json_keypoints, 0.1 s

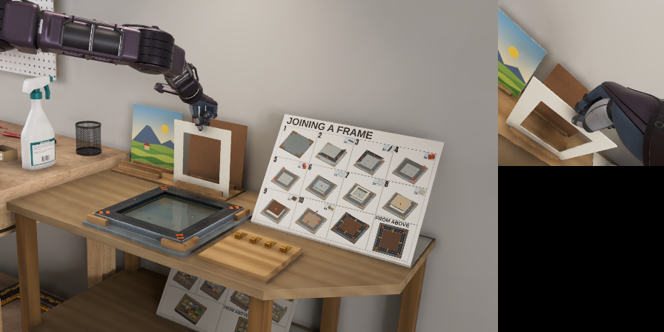R 566 -477 191, 16 -7 -98, 91 -38 18, 0, tips 13 33 104, 20 44 105, 5 44 105, -8 34 55, -18 32 49. Base. Camera -1031 -830 585, 95 13 -29, 15 -99 6
{"arm": {"points": [547.0, -468.4, 309.6, 557.2, -473.1, 189.7, 575.4, -480.6, 193.2], "thumb": [12.6, 32.9, 104.1], "index": [19.9, 44.0, 105.0], "middle": [5.4, 44.1, 104.9], "ring": [-8.0, 33.6, 54.9], "little": [-17.5, 32.5, 49.3]}, "base": [0.0, 0.0, 0.000]}

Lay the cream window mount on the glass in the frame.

{"arm": {"points": [547.0, -468.5, 316.7, 557.1, -473.2, 196.8, 575.5, -480.8, 200.3], "thumb": [13.5, 43.8, 99.7], "index": [19.0, 39.8, 103.5], "middle": [4.5, 39.2, 102.4], "ring": [-8.0, 33.6, 51.9], "little": [-17.5, 32.5, 47.7]}, "base": [-0.1, 0.1, 0.000]}
